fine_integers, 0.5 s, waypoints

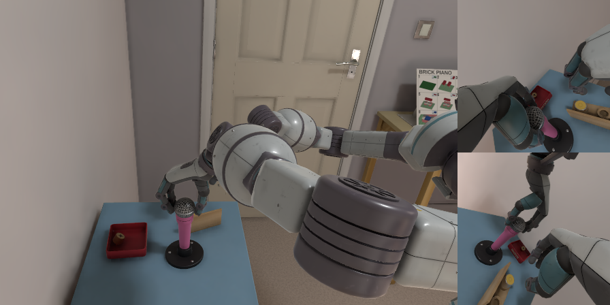R 757 -229 167, 38 1 -92, 75 58 31, 31, tips 21 33 153, 33 84 154, 9 84 154. L 795 -76 175, 0 1 -100, -99 16 0, 50, tips 22 -22 153, 30 -93 155, 6 -93 155. Camera 648 692 781, 4 -87 -48, -99 -9 6
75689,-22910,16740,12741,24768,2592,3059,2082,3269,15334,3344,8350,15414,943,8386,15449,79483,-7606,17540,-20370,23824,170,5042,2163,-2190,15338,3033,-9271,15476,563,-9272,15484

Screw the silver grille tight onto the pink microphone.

75696,-23013,16695,12748,24768,2577,3063,2097,3269,15339,3340,8345,15415,948,8402,15456,79594,-7712,17547,-25868,17841,58,5835,2146,-1702,15337,3036,-9763,15458,560,-9799,15472
